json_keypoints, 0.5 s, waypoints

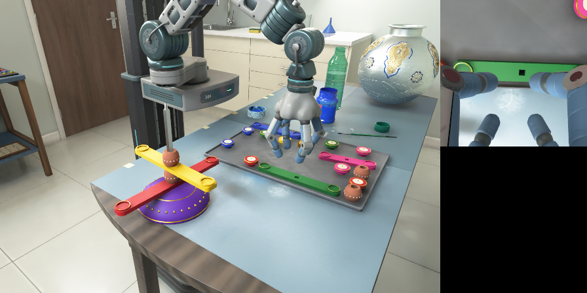R 577 -108 99, 1 -1 -100, 81 -59 1, 57, tips 0 -38 157, 38 0 157, 0 38 158, -38 0 158. Base. Camera 913 -748 458, -61 66 -45, 73 68 -1
{"arm": {"points": [575.8, -107.6, 219.2, 546.0, -85.5, 98.8, 608.1, -131.0, 99.7], "thumb": [0.0, -37.8, 157.4], "index": [37.8, 0.0, 157.3], "middle": [0.0, 38.2, 157.9], "ring": [-37.7, 0.0, 157.7]}, "base": [0.0, 0.0, 0.000]}

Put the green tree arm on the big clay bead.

{"arm": {"points": [590.0, -97.3, 192.3, 560.2, -73.6, 72.2, 620.2, -121.4, 72.5], "thumb": [0.0, -37.7, 157.4], "index": [37.9, 0.0, 157.3], "middle": [0.0, 38.3, 157.8], "ring": [-37.0, 0.0, 157.6]}}
